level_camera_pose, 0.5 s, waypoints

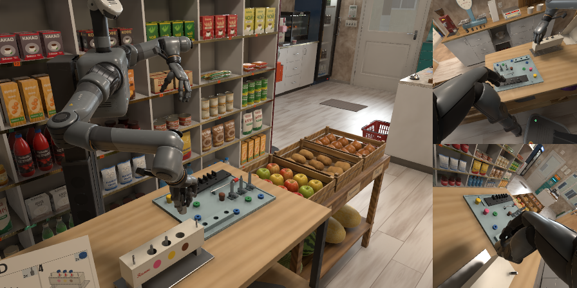R -108 599 912, 0 100 1, 36 -1 93, 16, tips 17 29 123, 25 62 125, 6 61 124, -14 43 57. L -194 396 1466, -34 92 -18, -80 -19 56, 96, tips 17 13 122, 29 -106 123, 6 -107 125, -18 -107 121. Base. Camera 1616, 0 40 92, 100 0 0
R473650478500600501536499593016t500500500i500500500m500500500r500500500 L452599616466592482420481556096t500500500i500500500m500500500r500500500 B500500500

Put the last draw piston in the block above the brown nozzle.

R473652456500600500536500593001t502525491i499486495m500489495
